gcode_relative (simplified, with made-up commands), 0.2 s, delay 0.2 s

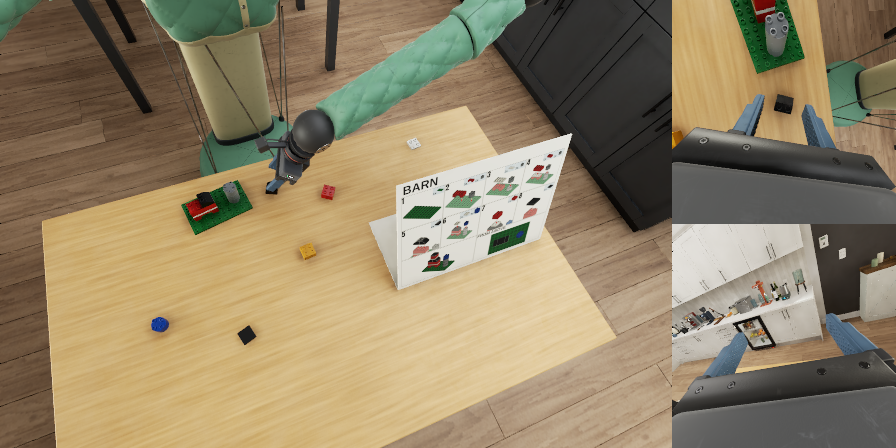R 689 -380 678, 99 15 -7, 14 -98 -14, 110. L 559 -26 77, -19 -45 -87, -92 40 0, 54. Camera 1038 -110 857, -35 21 -91, 39 92 6

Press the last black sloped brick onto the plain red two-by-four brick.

T1 G91 G1 X0.0 Y0.1 Z0.0
T2 G91 G1 X0.2 Y0.2 Z-3.1 A-0.1 B0.0 C-0.2 S53.7
